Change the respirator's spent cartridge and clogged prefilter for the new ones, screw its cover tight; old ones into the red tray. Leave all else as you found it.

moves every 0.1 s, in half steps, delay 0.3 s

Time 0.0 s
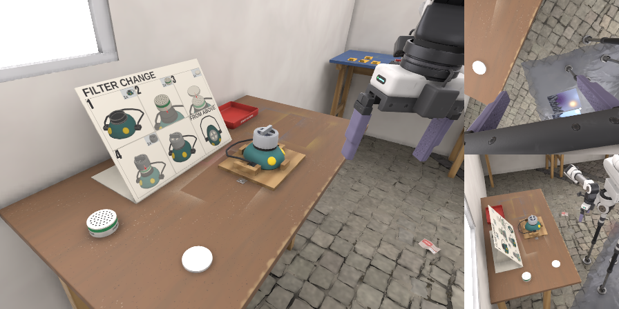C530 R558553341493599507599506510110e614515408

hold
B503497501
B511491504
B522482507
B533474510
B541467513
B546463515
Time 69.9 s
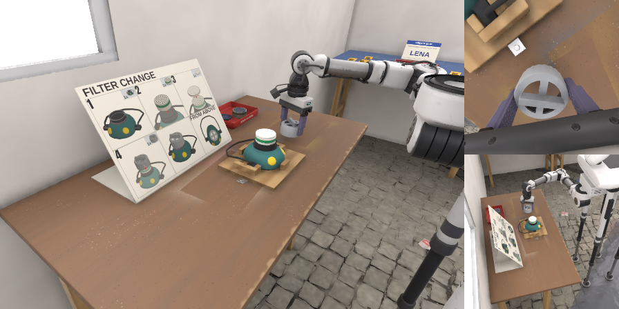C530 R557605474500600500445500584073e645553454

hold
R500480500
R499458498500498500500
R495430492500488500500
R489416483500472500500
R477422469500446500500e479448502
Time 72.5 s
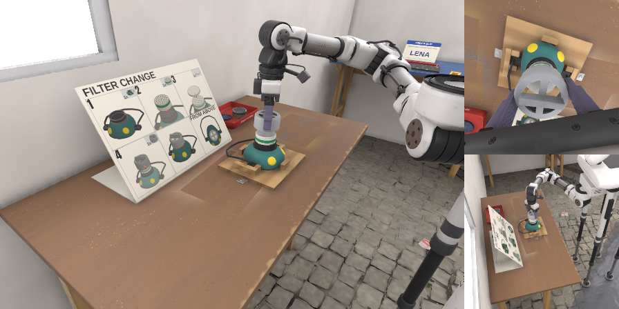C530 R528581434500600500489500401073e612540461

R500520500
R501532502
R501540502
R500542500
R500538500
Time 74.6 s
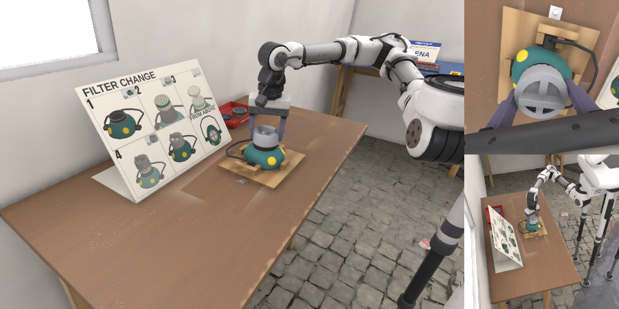C530 R528593435500600500404500527073e615534459

R497502499498610501500
R499500498498610501500e501506502
R497500499498610501500e501504502
R498500501498610501500e503500501
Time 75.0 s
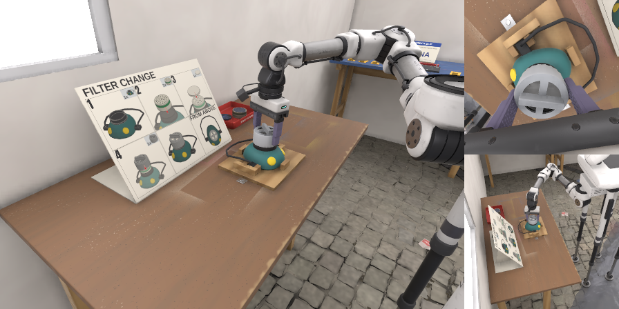C530 R528594434501600500451500587073e615530458

R498500501499610503500e504506502
R498500501499612503500
R498500501498612501500e503504501
R498500501498610501500e503504501
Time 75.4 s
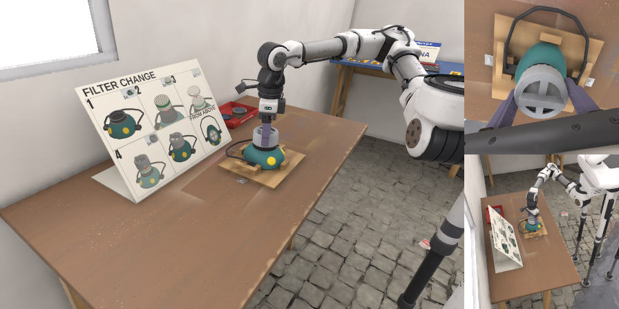C530 R528594434501600500527500596073e615529458

R500500500498610501500e503496498
R500500500501610502500e501504502
R500500500501610502500e501504502
R498500501498608501500
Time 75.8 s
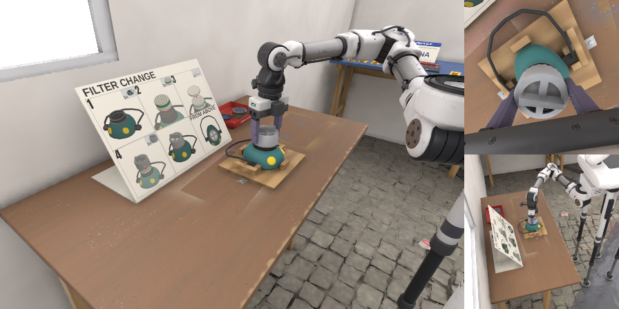C530 R528594434501600500587499549073e615530458

R498500501498598501500e501494497
R500500500500582500500e499510503
R500500500500548500500
R500500500500518500500
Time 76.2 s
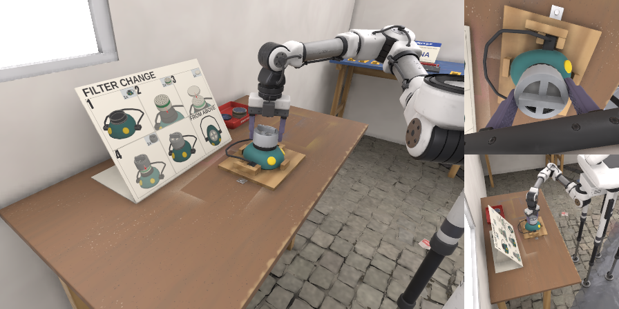C530 R528594434500600500597500474073e615528458

hold
hold
R500500500500500500513
hold
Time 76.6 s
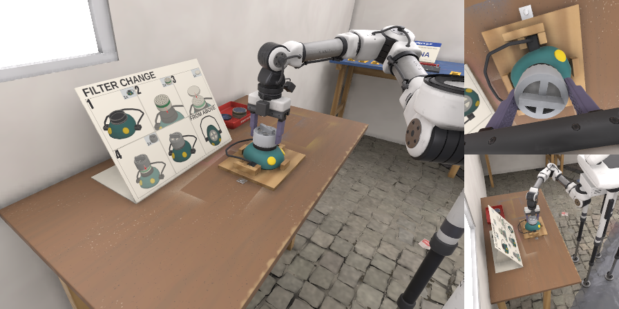C530 R528594434500600500580500440073e615529458

hold
hold
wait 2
R500500500500496500500
R500500500500470500500
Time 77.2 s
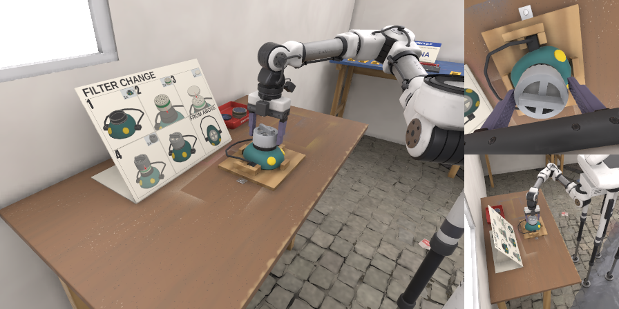C530 R528594434500600500580500440086e615529458

R500500500501438502500
R500500500501410502500
R500500500500396500500e498538511
R500500500502390499500
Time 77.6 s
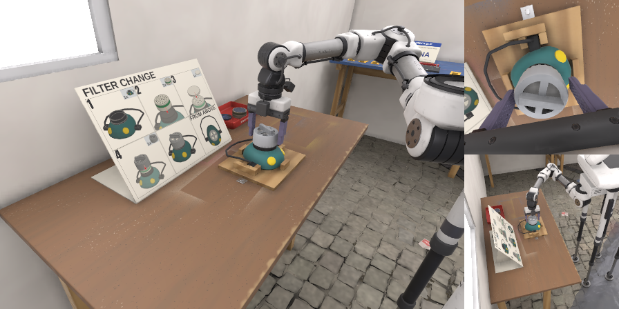C530 R528594434500600500584500446086e615530458

R500500500502388499500
R500500500500388500500
R500500500500388500500
R500500500501388502500
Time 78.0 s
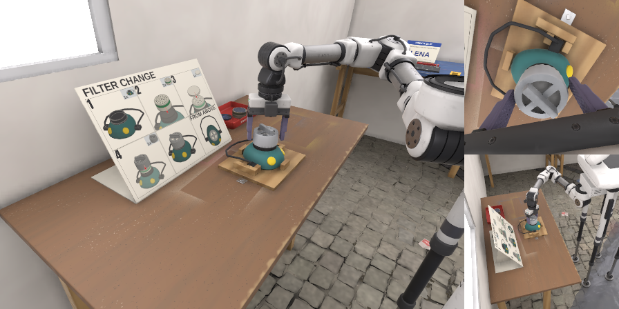C530 R528594434500600500599500513086e615537460

R500502500501388502500
R500502500501388502500e496532505
R500500500502388499500
R500500500502386499500
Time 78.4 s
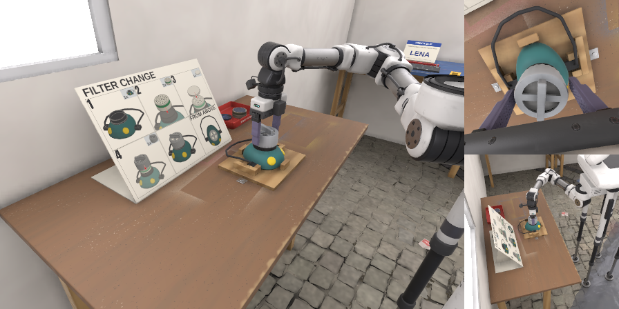C530 R528594434500600500560500580086e614542461

R500500500500386500500e501506502
R500500500500388500500e504492499
R501500502501388502500
R500500500501388502500
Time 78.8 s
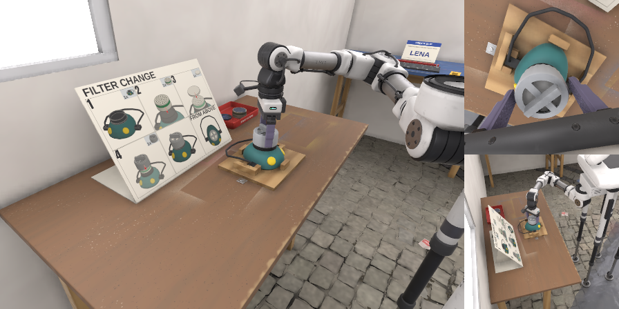C530 R528594434500600500485500599086e613548462

R500500500500388500500e500500500
R500500500502388499500e499484498
R500500500502390499500
R500500500500400500500
